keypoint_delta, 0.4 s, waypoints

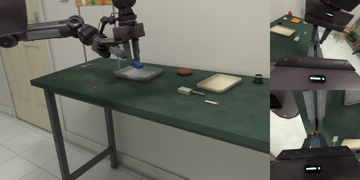R -22 223 898, 8 99 -7, 67 0 74, 29. L -56 217 940, 70 30 -64, -63 -16 -76, 6. Camera 370, -2 35 93, 100 7 0

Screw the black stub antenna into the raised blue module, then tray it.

R500499499517501521480501479 L501499500503519512496485489
